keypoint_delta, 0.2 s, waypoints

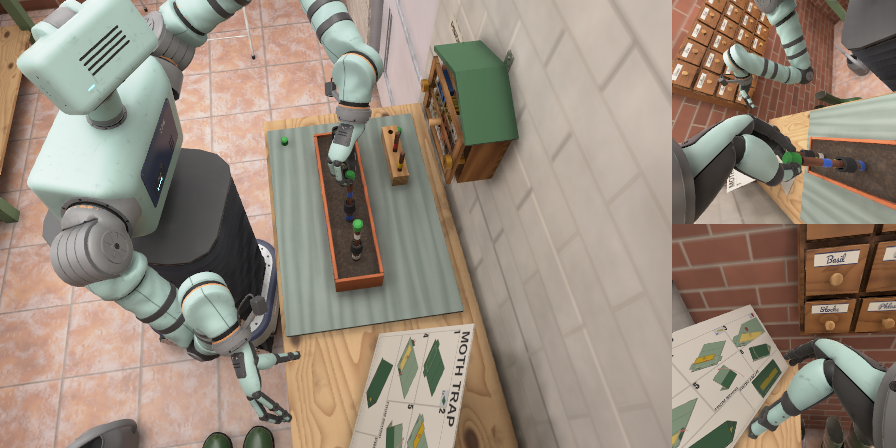R -92 813 102, 74 66 -9, -14 2 -99, 81, tips 13 -10 103, 18 89 104, 3 90 105. L 11 786 500, 24 96 -17, 50 3 87, 12, tips 13 -26 104, 20 -50 105, 5 -51 105. Base. Camera 1857, -2 90 44, 100 2 0

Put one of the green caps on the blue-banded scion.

R500500500 L500500500494500489506501510t501491498i500505498m500505498 B500500500
